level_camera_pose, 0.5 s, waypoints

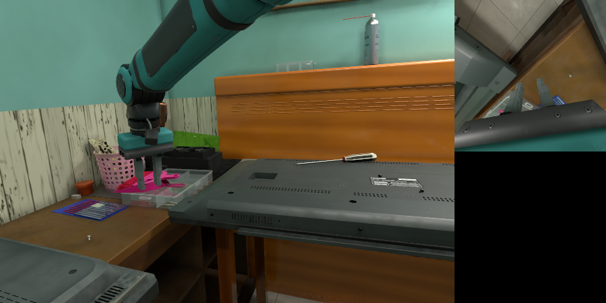R -193 196 657, -7 99 13, -81 2 -59, 28. Camera 320, -1 20 98, 100 5 0
R452549414493599513419502441028

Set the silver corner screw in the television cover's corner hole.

R424557420500600501422500438028
